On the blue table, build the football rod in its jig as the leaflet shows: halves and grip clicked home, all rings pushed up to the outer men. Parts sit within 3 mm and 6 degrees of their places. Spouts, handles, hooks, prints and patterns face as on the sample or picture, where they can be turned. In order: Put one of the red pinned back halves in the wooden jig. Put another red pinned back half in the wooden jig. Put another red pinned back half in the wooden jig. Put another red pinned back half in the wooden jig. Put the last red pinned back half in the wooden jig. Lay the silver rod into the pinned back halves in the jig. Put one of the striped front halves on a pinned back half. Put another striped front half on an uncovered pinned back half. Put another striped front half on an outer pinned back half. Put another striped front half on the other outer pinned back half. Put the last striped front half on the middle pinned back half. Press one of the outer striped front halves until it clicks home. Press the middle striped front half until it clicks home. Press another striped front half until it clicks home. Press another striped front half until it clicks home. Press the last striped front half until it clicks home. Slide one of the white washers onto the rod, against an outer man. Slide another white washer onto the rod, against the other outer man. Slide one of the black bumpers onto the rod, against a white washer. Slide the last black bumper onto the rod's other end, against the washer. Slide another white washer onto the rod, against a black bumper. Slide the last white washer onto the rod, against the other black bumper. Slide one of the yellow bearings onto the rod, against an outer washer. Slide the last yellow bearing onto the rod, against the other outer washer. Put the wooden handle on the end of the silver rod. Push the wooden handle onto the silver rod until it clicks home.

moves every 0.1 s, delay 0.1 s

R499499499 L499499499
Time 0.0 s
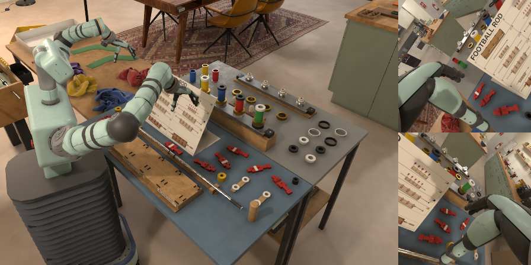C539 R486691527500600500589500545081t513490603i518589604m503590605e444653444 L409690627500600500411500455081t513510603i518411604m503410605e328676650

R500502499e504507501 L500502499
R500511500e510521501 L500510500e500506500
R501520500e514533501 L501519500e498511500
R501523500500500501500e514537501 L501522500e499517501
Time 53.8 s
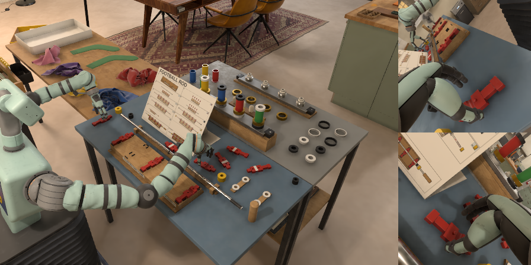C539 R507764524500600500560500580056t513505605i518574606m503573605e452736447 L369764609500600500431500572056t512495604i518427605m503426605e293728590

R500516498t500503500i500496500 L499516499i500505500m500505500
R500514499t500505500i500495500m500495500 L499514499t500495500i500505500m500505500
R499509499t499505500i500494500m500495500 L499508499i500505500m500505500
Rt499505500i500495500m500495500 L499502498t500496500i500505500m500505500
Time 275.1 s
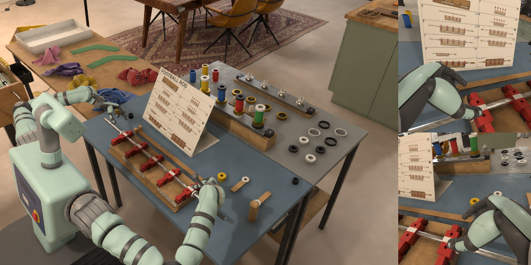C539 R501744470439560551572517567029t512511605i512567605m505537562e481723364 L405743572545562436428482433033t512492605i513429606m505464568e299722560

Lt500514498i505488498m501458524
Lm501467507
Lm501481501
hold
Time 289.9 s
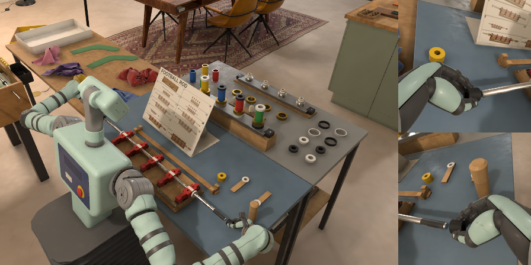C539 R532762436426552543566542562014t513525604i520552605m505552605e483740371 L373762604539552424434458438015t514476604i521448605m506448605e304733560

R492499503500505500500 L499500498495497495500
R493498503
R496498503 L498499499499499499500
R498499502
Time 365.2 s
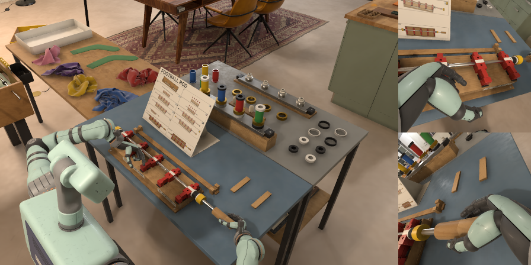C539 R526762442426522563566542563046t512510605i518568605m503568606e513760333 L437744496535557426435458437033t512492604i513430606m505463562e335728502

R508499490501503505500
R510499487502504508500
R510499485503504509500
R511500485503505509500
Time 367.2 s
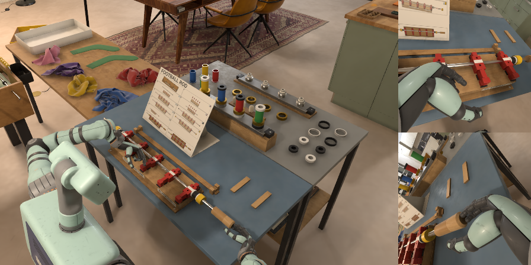C539 R531758428432502574563553557045t512510605i518568605m504568605e507761320 L438744495534557426435458437033t512492604i513430606m505463562e335728502

R488498509
R490499507m500502501
R493499504i499502501
R497498501m500502502
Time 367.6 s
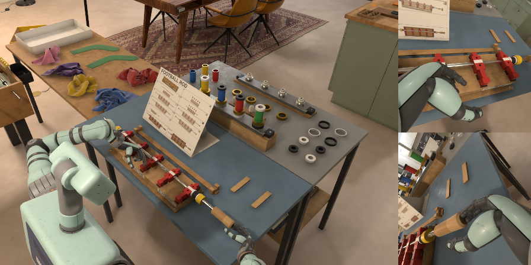C539 R530758428433502574564553556046t512510605i518568604m503568604e507760320 L438744495535557426435458437033t512492604i513430606m505463562e335728502

R500499498
R503500497i499501501
R507502498
R510504502i500499500
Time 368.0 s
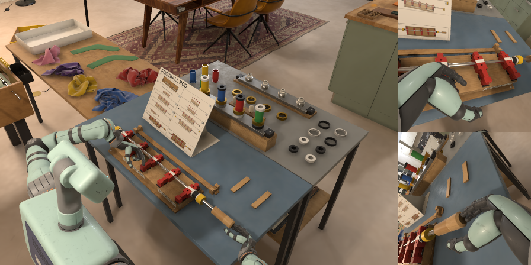C539 R531758427431502573562553558047t512510605i517570606m504569606e507760320 L437744496535557426435458437033t512492604i513430606m505463562e335728502

R510506506m500499499
R506506509
R501505510i501500500
R494501512
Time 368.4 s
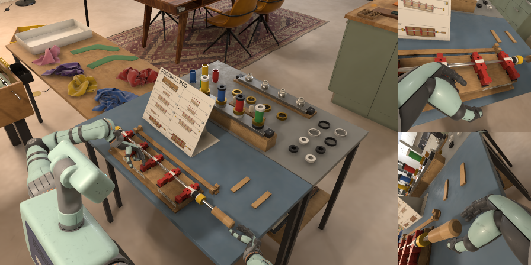C539 R535761430431501572562553558047t512510605i517569606m504569606e508761324 L437744496535557426435458437033t512492604i513430606m505463562e335728502

R487499514
R483498517
R482498517
R484499515
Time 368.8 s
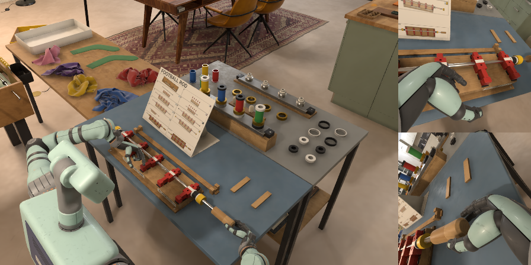C539 R531762436431501572562553558046t512510605i518569606m504569605e509763328 L437744496535557426435458437033t512492604i513430606m505463562e335728502

R488499511e498506510
R493498506e498505507
Re500501503
hold
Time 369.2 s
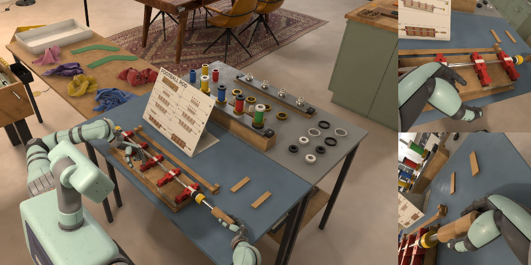C539 R526762442431501572562553558046t512510605i518569606m504569605e508765331 L437744496535557426435458437033t512492604i513430606m505463562e335728502

hold
Rt500505500i500495500m500495500
R500499499
Ri500495500m500495500
Rt500504500i500494500m500495500
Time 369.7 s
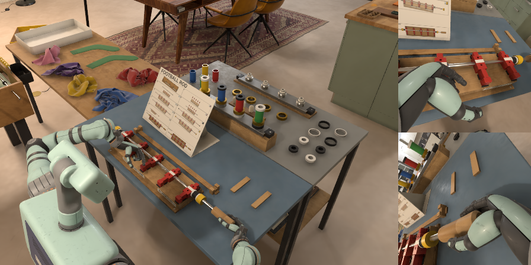C539 R526762442431501572562553558040t512513605i518566606m504565605e508764331 L437744496535557426435458437033t512492604i513430606m505463562e335728502

Rt500505500i500494500m500495500
Ri500493500m500495500
Rt500505500i500493500m500495500
Rt500505500i500493500m500495500
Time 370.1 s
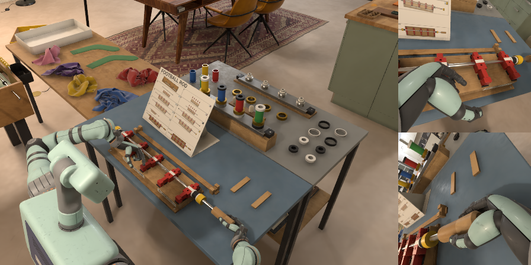C539 R526762442431501572562553558029t513518605i518559606m504560605e508764331 L437744496535557426435458437033t512492604i513430606m505463562e335728502

Rt500503500i500499500m500495500
Rt500505499i499495499m500499500
Rt501513497i499491497m500498498
Rt501518495i499488496m500496498
Rm500495498
Rt501517495i499487496m500494498
Rt501517495m500493498
Rt501518495
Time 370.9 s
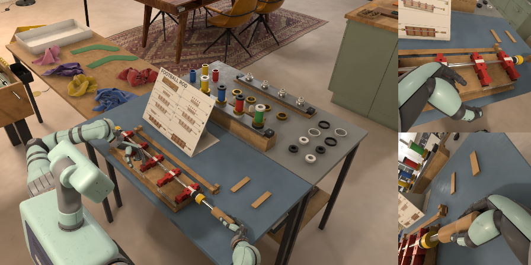C539 R526762442431501572562553558023t513521605i518555606m503557605e508764331 L437744496535557426435458437033t512492604i513430606m505463562e335728502

Ri500486496
hold
R500499498t501519495
R500499497t501520494
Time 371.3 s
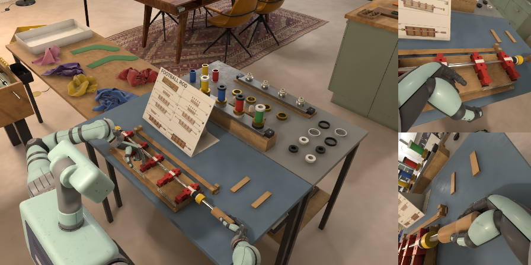C539 R526762442431501572562553558023t513520605i519555606m503556605e508764331 L437744496535557426435458437033t512492604i513430606m505463562e335728502

R501499497
hold
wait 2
R502499497
hold
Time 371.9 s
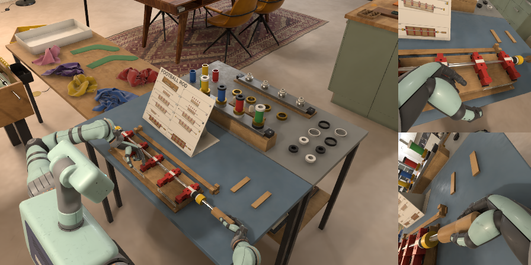C539 R526762441431502572562553558023t513520605i519555606m503556605e508764331 L437744496535557426435458437033t512492604i513430606m505463562e335728502

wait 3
Rt501510498i499493498m500497499
Rt500501500i500499500m500499500
Rt500499500i500501500m500501500
R501498497t500499500i500502500m500502500
Rt500499500i500502500m500503500
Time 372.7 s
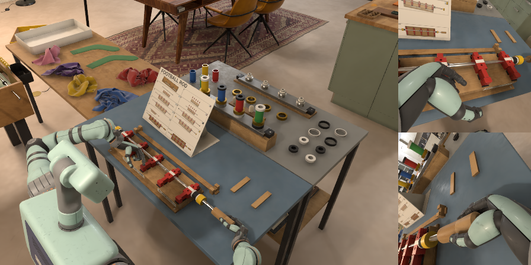C539 R526762441431502572562553558026t513518605i519556606m503557606e508764331 L437744496535557425435458437033t512492604i513430606m505463562e335728502

Rt500498500i500503500m500503500
Rt500493499i500510499m500508499
Rt500492499i499511499m500509499
Rt500494500m500507500
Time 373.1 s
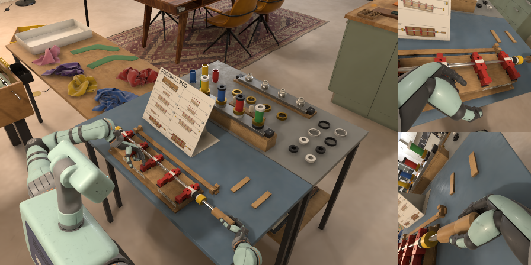C539 R526762441431501572562553558032t513516605i519560606m503561605e508764330 L437744496535557426435458437033t512492604i513430606m505463562e335728502

Rt500498500i499504500
hold
hold
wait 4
R506499492t500495500i500505500m501505500 L495494503t500506500i500494499
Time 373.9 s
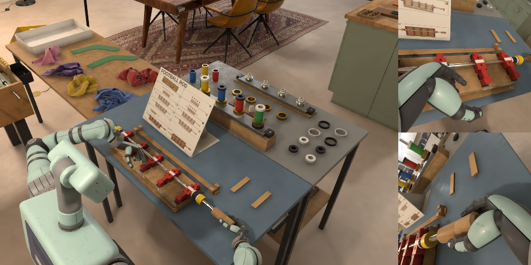C539 R526762441431501572562553558045t513511604i518569605m503568605e508764330 L437744496535557426435458437033t512492604i513430606m505463562e335728502

R514499484t500491500i500508500m501509500 L491489507
R518498479t500492500 L488486511i500495500
R520497477 L486485513
R519488479 L488486511
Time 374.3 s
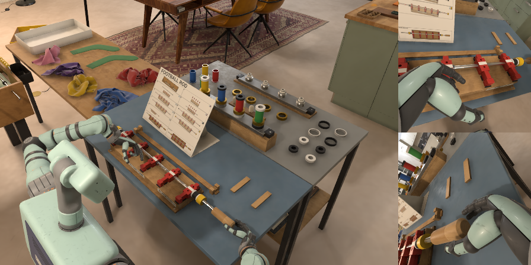C539 R533762434431501572562553558060t513503605i518576606m504576605e508763327 L433740500535557426435458437041t512497604i513424605m505463562e333726501

R516477482 L491490507
R512468486 L495494504
R508463491
R504467495
